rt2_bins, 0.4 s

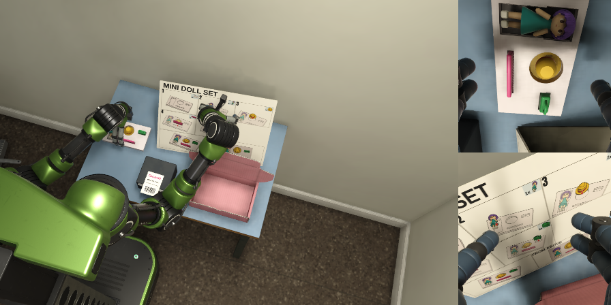R 582 -390 1081, 60 -14 -79, -23 -97 0, 71, tips 0 -45 145, 12 44 146, -12 43 146. L 521 -34 863, 0 0 -100, 100 2 0, 114, tips 0 66 145, 12 -65 147, -12 -65 147. Base. Camera -129 -522 2477, 38 5 -92, 27 -96 6

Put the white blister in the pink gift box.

0 128 128 128 128 128 128 110 128 128 128 128 128 128 128 128 128 128 128 121 128 128 128 23 128 128 128 128 128 128 128 128 128 128 128 128
